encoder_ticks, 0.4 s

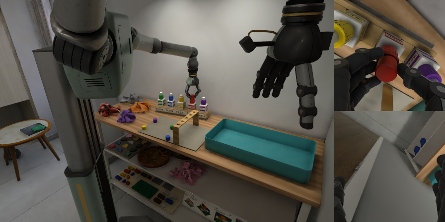R joints -26 141 25 98 -69 42 40, 516 -383 511, 0 0 -100, 0 100 0, 126, tips 0 -75 145, 23 74 147, 0 74 147, -23 74 147. L joints 52 69 -61 58 -77 -6 -108, 458 639 162, 0 0 -100, 100 -3 0, 25, tips 0 19 144, 23 -17 145, 0 -24 147, -23 -18 145. Torso joints 925. Base. Camera 289 -753 670, -2 91 -41, 100 0 -5
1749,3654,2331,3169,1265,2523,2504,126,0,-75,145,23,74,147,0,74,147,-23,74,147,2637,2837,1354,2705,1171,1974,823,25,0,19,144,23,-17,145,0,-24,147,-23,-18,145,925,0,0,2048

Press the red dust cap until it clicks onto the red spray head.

1749,3654,2331,3169,1265,2523,2504,126,0,-75,145,23,74,147,0,74,147,-23,74,147,2641,2842,1356,2711,1163,1973,826,10,0,14,143,23,-16,145,0,-15,145,-23,-16,145,925,0,0,2048
